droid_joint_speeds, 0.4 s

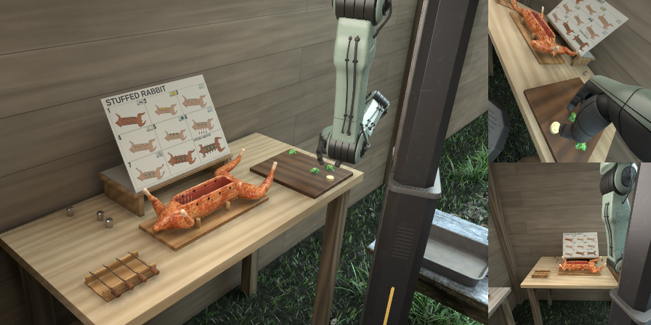R joints 99 4 97 39 -108 -96, 138 -366 90, 2 1 -100, 99 11 2, 20, tips 19 29 149, 20 84 150, 8 53 90, -14 48 79. Torso joints 831. Base. Camera -15 1236 839, 25 -86 -44, -95 -30 4

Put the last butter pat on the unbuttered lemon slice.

[0.02, 0.07, -0.09, -0.01, 0.01, -0.03, 0.82, 0.000, 0.000, 0.000, 0.000, 0.000, 0.000, 0.000, 0.000, 0.000, 0.000, 0.000, 0.000, 0.000, 0.000, 0.000, 0.000]
